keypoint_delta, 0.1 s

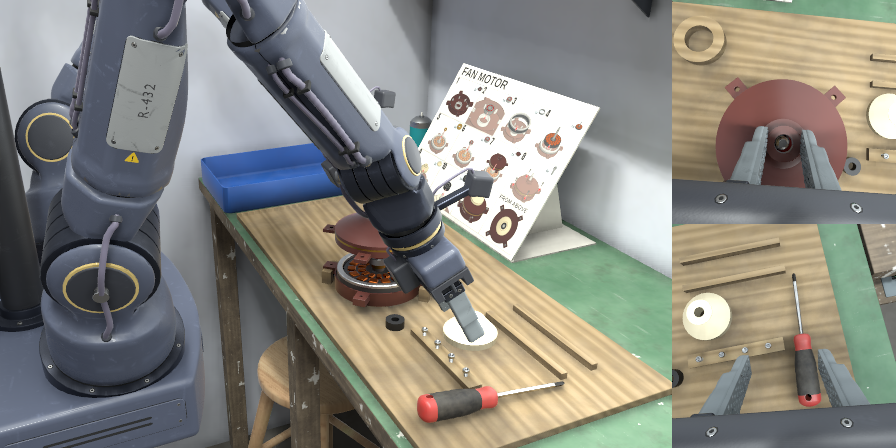R 143 434 711, 45 88 14, 30 0 -96, 61. L 66 415 997, 43 88 19, 40 0 -92, 29. Base. Camera 568, 0 41 91, 100 0 0

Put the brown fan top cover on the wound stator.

R500500500 L499517499489500528513500474 B500500500
